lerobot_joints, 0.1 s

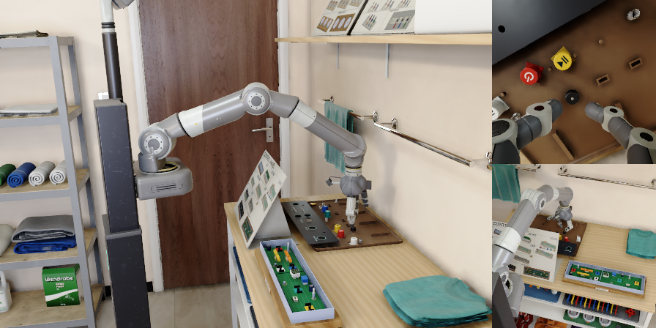R joints 22 63 4 62 -17 63 -87, 737 -232 64, 4 5 -100, 66 75 7, 27, tips 0 -26 175, 30 124 157, 0 24 178, -30 120 161. Torso joints 822. Base. Camera -190 -1717 738, 31 92 -26, 94 -33 -4
{"j1.pos": 22.1, "j2.pos": 62.9, "j3.pos": 3.5, "j4.pos": 61.6, "j5.pos": -16.8, "j6.pos": 63.5, "j7.pos": -86.7, "grip.pos": 18, "thumb_x.pos": 0.0, "thumb_y.pos": -26.4, "thumb_z.pos": 175.4, "index_x.pos": 30.3, "index_y.pos": 124.5, "index_z.pos": 157.0, "middle_x.pos": 0.0, "middle_y.pos": 24.3, "middle_z.pos": 177.5, "ring_x.pos": -30.3, "ring_y.pos": 120.1, "ring_z.pos": 161.2, "t1.pos": 822.2, "forward.pos": 0.0, "left.pos": 0.0, "turn_left.pos": 0.0}

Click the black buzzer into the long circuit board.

{"j1.pos": 22.1, "j2.pos": 63.3, "j3.pos": 3.6, "j4.pos": 61.4, "j5.pos": -16.7, "j6.pos": 63.2, "j7.pos": -86.6, "grip.pos": 19, "thumb_x.pos": 0.0, "thumb_y.pos": -26.3, "thumb_z.pos": 175.5, "index_x.pos": 30.3, "index_y.pos": 124.1, "index_z.pos": 157.4, "middle_x.pos": 0.0, "middle_y.pos": 24.7, "middle_z.pos": 177.6, "ring_x.pos": -30.3, "ring_y.pos": 125.1, "ring_z.pos": 157.2, "t1.pos": 822.1, "forward.pos": 0.1, "left.pos": 0.0, "turn_left.pos": 0.0}
